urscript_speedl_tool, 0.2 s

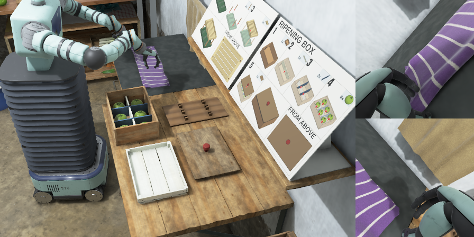R -137 1015 1677, 0 100 0, 96 0 28, 31, tips 9 20 104, 17 69 105, 4 58 105. L -278 1133 2087, 6 100 1, -97 7 -23, 38, tips 12 -14 105, 18 -65 105, 4 -65 105. Base. Camera 1149, 0 63 78, 100 0 0

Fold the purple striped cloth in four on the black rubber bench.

speedl(in_tool([0.000, 0.000, 0.000, 0.00, 0.00, 0.00]), a=5) # right
rq_move(157) # right
set_thumb([0.000, 0.000, 0.000]) # right
set_index([0.000, 0.000, 0.000]) # right
set_middle([0.000, 0.000, 0.000]) # right
speedl(in_tool([0.000, 0.000, 0.017, 0.02, 0.01, -0.01]), a=5) # left
rq_move(134) # left
set_thumb([0.000, 0.000, 0.000]) # left
set_index([0.000, 0.000, 0.000]) # left
set_middle([0.000, 0.000, 0.000]) # left
set_base([0.000, 0.000, 0.00])
